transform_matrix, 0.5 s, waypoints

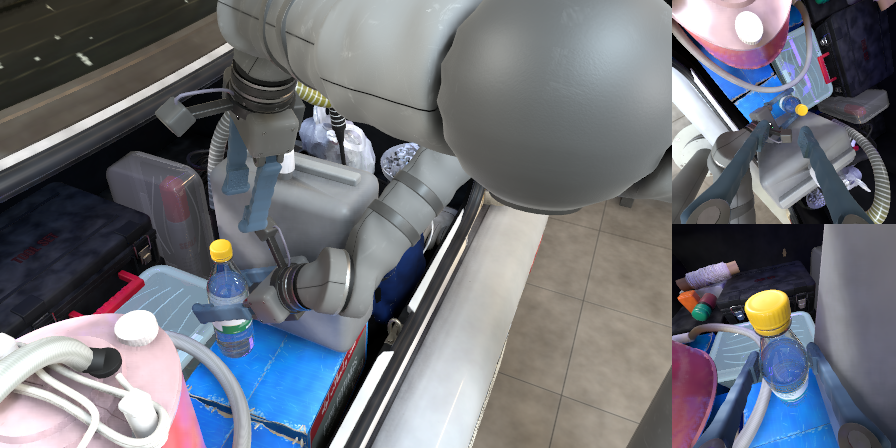R 737 -10 279, 81 -28 -52, -32 -95 0, 70. L 656 51 513, 25 -13 -96, 57 -78 26, 46. Camera 440 584 922, 15 -77 -62, -98 -19 0
right matrix: 0.487 -0.324 0.811 0.737 -0.169 -0.946 -0.276 -0.010 0.857 -0.002 -0.516 0.279; gripper: 0.070
left matrix: 0.779 0.574 0.251 0.656 0.615 -0.777 -0.133 0.051 0.119 0.258 -0.959 0.513; gripper: 0.046

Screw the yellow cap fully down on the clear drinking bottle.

right matrix: 0.481 -0.320 0.816 0.698 -0.160 -0.947 -0.277 0.003 0.862 0.002 -0.507 0.306
left matrix: 0.776 0.577 0.255 0.656 0.619 -0.773 -0.138 0.051 0.117 0.265 -0.957 0.513
